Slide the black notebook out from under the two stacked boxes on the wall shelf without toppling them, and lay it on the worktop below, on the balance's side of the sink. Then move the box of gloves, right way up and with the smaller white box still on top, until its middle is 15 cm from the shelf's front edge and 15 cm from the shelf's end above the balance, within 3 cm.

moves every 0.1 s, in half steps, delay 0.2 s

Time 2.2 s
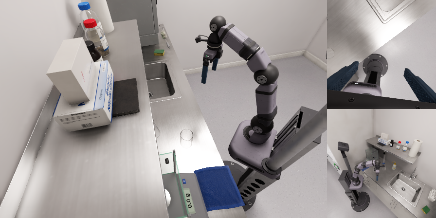C549 R558648443500600500557500582128e606614398

hold
R500498500
R500492500e500492500
R500482500e500482500
R500474500e502472499
R500468500e502464499
R500460500e500460500
R500452500e497460504
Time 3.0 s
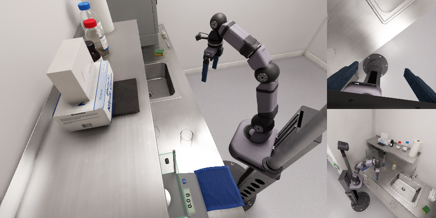C549 R558644443500600500557500582128e606611398

R500448500e494460505
R500454500e497460504
R500460500e498460501
R500460500e500462500
R500462500e500460500
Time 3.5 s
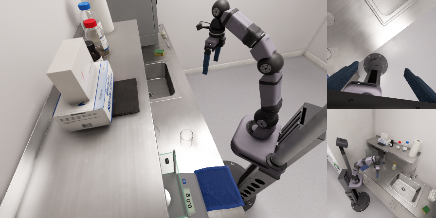C549 R558632443500600500557500582128e605600398

R500462500e500460500
R500462500e502460499
R500460500e500460500
R500460500e500460500
R500458500e498460501
